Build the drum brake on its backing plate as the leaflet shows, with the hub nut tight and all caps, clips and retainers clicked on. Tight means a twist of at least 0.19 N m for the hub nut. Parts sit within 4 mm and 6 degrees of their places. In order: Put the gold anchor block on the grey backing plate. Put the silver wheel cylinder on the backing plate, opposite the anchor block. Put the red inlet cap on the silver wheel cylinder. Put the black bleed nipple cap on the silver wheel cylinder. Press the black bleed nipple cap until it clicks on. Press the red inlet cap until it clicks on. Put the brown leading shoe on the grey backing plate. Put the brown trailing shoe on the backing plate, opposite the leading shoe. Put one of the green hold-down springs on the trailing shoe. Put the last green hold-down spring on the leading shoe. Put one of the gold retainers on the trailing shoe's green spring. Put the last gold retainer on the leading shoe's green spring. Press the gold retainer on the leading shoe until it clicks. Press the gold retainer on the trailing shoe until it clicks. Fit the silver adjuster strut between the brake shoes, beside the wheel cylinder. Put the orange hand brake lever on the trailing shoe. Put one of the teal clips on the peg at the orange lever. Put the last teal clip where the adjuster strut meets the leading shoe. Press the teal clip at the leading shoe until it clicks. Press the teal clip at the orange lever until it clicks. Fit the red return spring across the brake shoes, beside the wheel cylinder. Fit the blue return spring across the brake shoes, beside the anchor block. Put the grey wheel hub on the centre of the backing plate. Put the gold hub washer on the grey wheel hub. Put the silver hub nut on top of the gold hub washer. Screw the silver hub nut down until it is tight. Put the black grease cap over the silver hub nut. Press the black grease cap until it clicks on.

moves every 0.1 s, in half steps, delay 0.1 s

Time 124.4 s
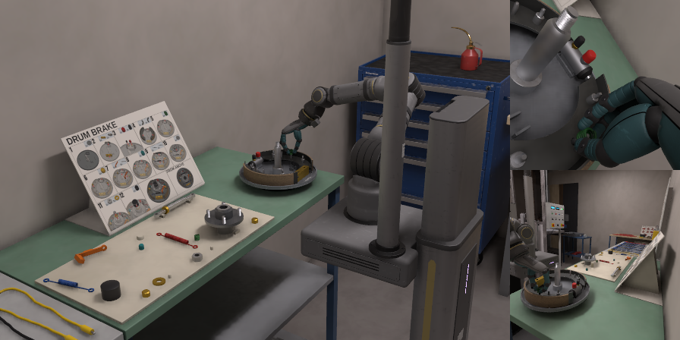C523 R525687742500600500404500529008t513529604i521548605m505550604e605622684

R500510500
hold
hold
hold
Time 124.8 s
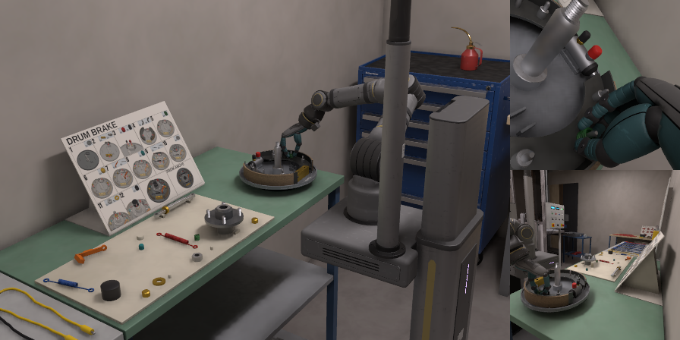C523 R525689742500600500404500529008t513529604i521548605m505550604e605623684

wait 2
Rt500503500i499499500m500499500
Rt500499500i500499500m500499500
Ri500501500m500501500
Rt500498500i500502500m500502500
Rt500498500i500503500m500503500
Rt500497500i500503500m500503500
